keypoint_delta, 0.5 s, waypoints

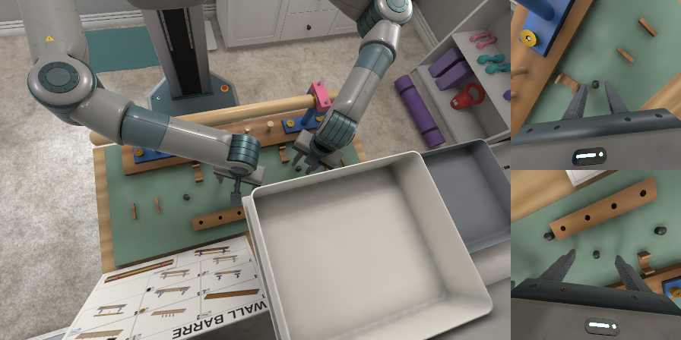R 25 721 182, 0 100 0, -97 0 26, 97. L 238 720 250, -1 100 0, 87 0 -50, 43. Base. Camera 772, 11 95 30, 99 -11 0

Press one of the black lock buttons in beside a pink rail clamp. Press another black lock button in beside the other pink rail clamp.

R500500500460501511538501490 L498509498492501507510501497 B500500500
